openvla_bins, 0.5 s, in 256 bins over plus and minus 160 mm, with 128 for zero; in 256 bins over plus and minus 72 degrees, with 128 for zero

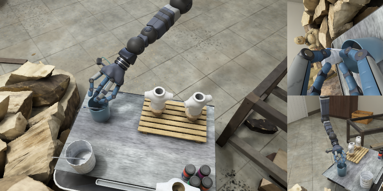R -184 5 839, -61 79 2, 73 56 39, 31, tips 0 -24 147, 23 0 147, 0 23 147, -23 0 147. Base. Camera 815, 1 -60 -80

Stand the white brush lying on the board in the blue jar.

162 83 123 128 128 128 109 128 118 128 138 128 128 128 137 128 118 128 128 128 128 128
